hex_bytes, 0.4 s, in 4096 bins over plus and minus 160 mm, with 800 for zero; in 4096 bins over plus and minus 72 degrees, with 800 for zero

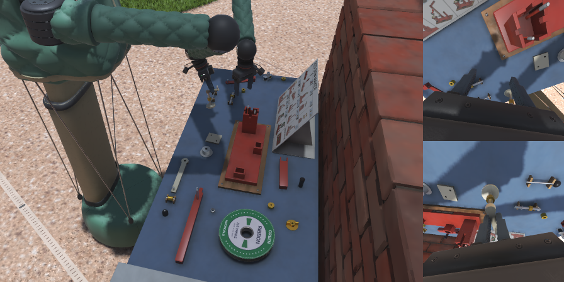R 4 983 1368, 39 91 -17, -1 19 98, 13. L 151 951 1321, 0 100 -1, -78 0 -63, 72. Base. Camera 1131, 0 70 72, 100 0 0

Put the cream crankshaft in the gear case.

78C7AF7A083D770636FFC4F16B79128037FD9E6589800800800
